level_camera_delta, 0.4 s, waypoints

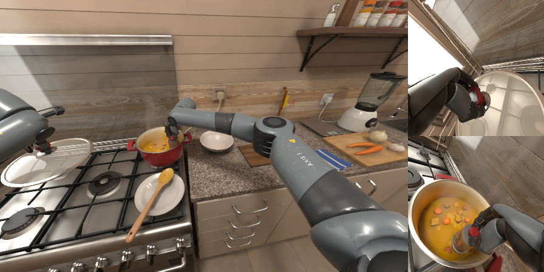R -164 417 599, 0 100 0, -73 0 68, 15, tips 19 33 122, 25 68 124, 6 61 123, -14 43 56. L -567 302 375, -11 99 6, 85 12 -51, 28, tips 17 -22 123, 26 -69 124, 6 -64 124, -14 -62 121. Base. Head -15 34. Camera 518, 0 56 83, 100 0 0

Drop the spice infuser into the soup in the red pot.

R501500499500500500488t500499500i500501500m500500499r500500500 L501498499500500500485t503475494i499517496m500510496r500500500 B500500500 E500500
